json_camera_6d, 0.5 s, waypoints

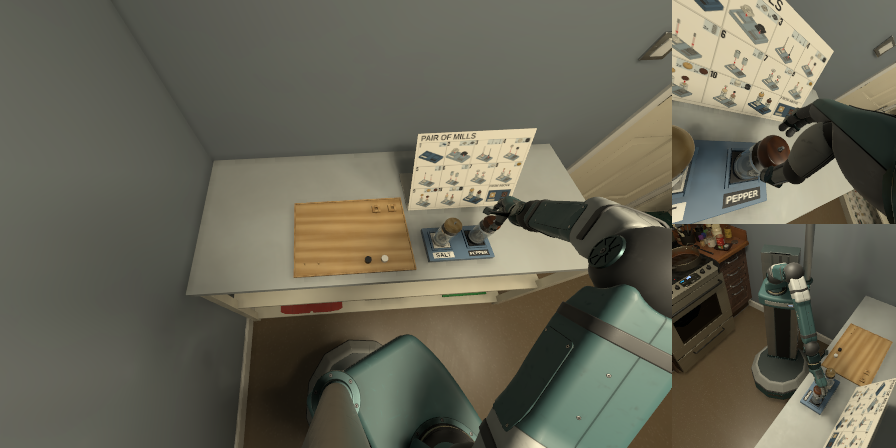R 516 -14 821, 0 47 88, 53 -75 40, 64, tips 15 7 124, 24 86 126, 7 87 125. Base. Head 62 62. Camera 885, 0 -47 -88
{"arm": {"position": [0.516, -0.014, 0.821], "rotation": [-0.848, -0.468, 0.247, 0.529, -0.750, 0.396], "gripper": 0.064, "thumb": [0.015, 0.007, 0.124], "index": [0.024, 0.086, 0.126], "middle": [0.007, 0.087, 0.125]}, "base": [0.000, 0.000, 0.000], "head": [1.083, 1.081]}

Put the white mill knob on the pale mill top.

{"arm": {"position": [0.429, -0.010, 0.784], "rotation": [-0.901, -0.382, 0.207, 0.434, -0.795, 0.424], "gripper": 0.064, "thumb": [0.015, 0.005, 0.124], "index": [0.024, 0.086, 0.126], "middle": [0.007, 0.087, 0.125]}, "base": [0.000, 0.000, 0.001], "head": [1.082, 1.081]}
